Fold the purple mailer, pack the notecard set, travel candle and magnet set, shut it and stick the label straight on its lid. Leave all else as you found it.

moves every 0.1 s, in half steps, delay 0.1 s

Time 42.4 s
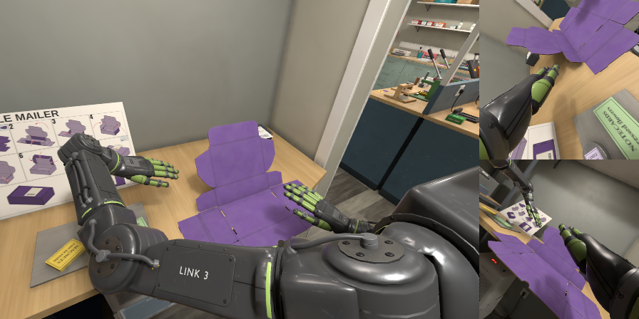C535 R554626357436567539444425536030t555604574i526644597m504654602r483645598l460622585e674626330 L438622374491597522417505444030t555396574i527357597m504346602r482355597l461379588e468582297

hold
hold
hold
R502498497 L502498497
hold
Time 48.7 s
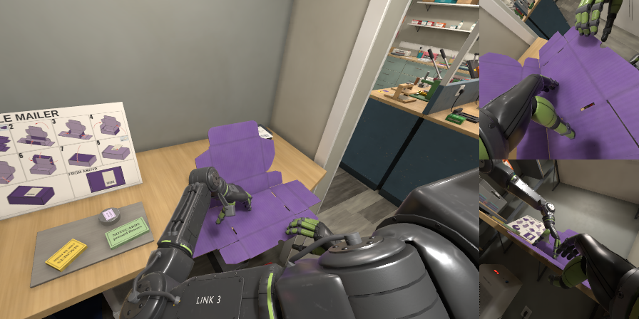C535 R556646355421550536456413522049t515515625i521579625m504579625r487580622l472582609e678624330 L509645375499600508418503443096t515513623i521394624m504394625r487393621l472396602e477604288

Re499494530
Re498490555 Lm499497501
Re494488561
Re490486559 Lt503498501
Re487484557
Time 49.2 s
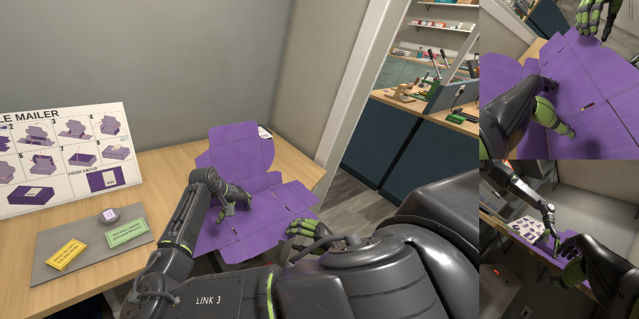C535 R556646355421549537456413522049t515515625i521579625m504579625r487580622l472582609e678623339 L509644375499600508418503443096t515513623i521394624m504394625r487393621l472396602e477604288

Re485482556
Re481482556
Re478482557
Re474480556
R501500503e471478553
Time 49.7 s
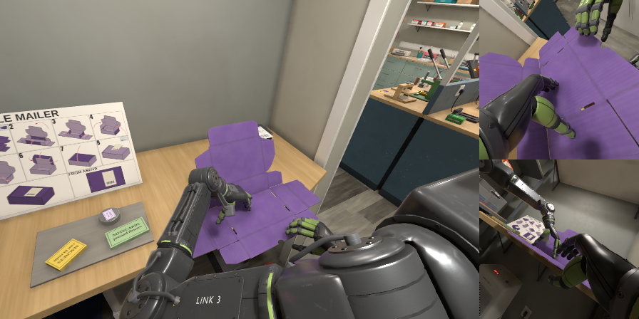C535 R556646355421549536456413522049t515515625i521579625m504579625r487580622l472582609e673618355 L509644375499600508418503443096t515513623i521394624m504394626r487393621l472396602e477604288

R494500506e467480548
R467496516501500503500e456494535 Lm498496500
R445490526502504504500e450510517
R454474522497514493500
R476460514491522483500
